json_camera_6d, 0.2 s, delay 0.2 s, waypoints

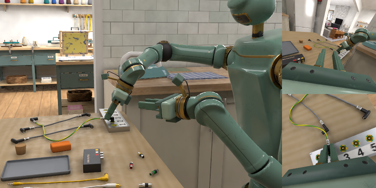R -129 87 1247, -48 87 14, -9 -21 97, 9. L 14 29 969, -80 -5 60, 60 -23 77, 24. Camera 1192, 1 -98 -21
{"right": {"position": [-0.129, 0.087, 1.247], "rotation": [-0.872, -0.455, -0.178, -0.089, -0.209, 0.974], "gripper": 0.009}, "left": {"position": [0.014, 0.029, 0.969], "rotation": [-0.097, -0.973, -0.211, 0.596, -0.227, 0.770], "gripper": 0.024}}

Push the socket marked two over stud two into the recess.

{"right": {"position": [-0.122, 0.107, 1.252], "rotation": [-0.887, -0.428, -0.174, -0.088, -0.214, 0.973], "gripper": 0.000}, "left": {"position": [0.014, 0.029, 0.968], "rotation": [-0.095, -0.970, -0.222, 0.597, -0.234, 0.768], "gripper": 0.024}}
